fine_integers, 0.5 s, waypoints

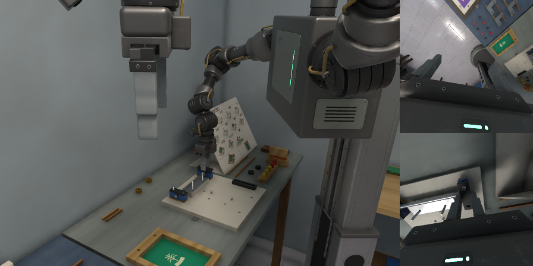R 320 -390 72, 0 0 -100, -52 -86 0, 23. L 427 477 587, 0 0 -100, 0 -100 0, 110. Base. Camera 381 856 703, -3 -93 -36, -100 2 2
31991,-38988,7164,30219,-8430,44,2286,42747,47713,58664,31410,0,-4,11000,0,0,0

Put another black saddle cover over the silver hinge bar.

32030,-38963,6490,30218,-8428,42,0,42750,47715,58659,31411,0,-2,11000,13,-1,1
